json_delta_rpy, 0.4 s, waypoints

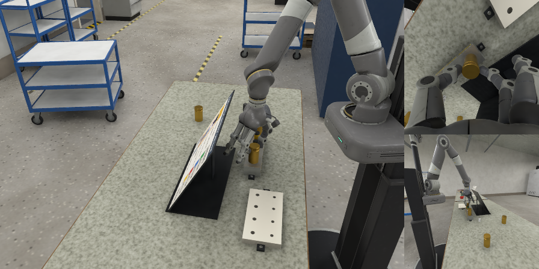R 424 -35 119, 0 0 -100, 85 53 0, 36, tips 0 -33 176, 30 96 176, 0 27 178, -30 105 172. Base. Camera 652 1032 854, -3 -84 -54, -100 4 -2

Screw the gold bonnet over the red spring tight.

{"arm": {"position": {"x": -1.4, "y": 0.8, "z": -0.1}, "rotation": {"roll": 0.0, "pitch": 0.0, "yaw": 27.7}, "grip": 0.30, "thumb": {"thumb_x": 0.0, "thumb_y": -4.1, "thumb_z": 0.0}, "index": {"index_x": 0.0, "index_y": 0.4, "index_z": -0.2}, "middle": {"middle_x": 0.0, "middle_y": 4.0, "middle_z": 0.0}, "ring": {"ring_x": 0.0, "ring_y": -1.3, "ring_z": 0.2}}, "base": {"forward": -0.2, "left": 0.0, "turn_left": 0.0}}
